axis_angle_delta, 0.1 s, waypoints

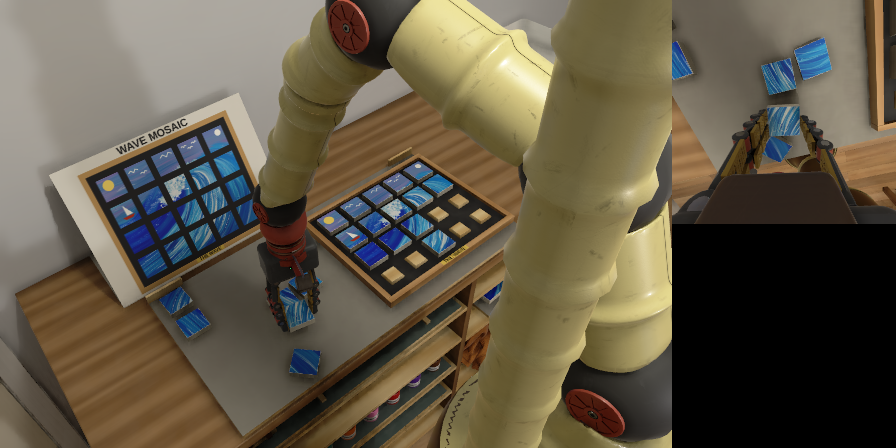R 490 233 75, 0 0 -100, 10 -100 0, 50. Base. Camera -160 341 940, 68 -20 -70, -33 -94 -5

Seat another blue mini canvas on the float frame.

position: 3.7 -7.7 2.0; rotation: 0.00 0.00 -1.00 32.2; gripper: 4.6
base: 0.0 -0.1 0.0
